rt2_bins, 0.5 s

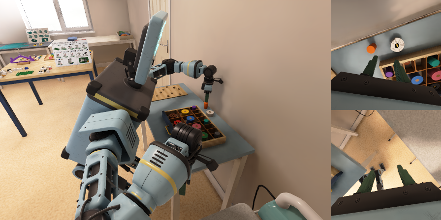R 359 -337 182, 0 0 -100, -18 -98 0, 63. L 547 397 107, 0 0 -100, -15 -99 0, 46. Base. Camera 329 -705 720, -6 84 -54, 100 6 -2

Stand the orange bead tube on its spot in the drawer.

0 128 128 128 128 128 128 109 133 169 102 129 129 187 149 128 128 128
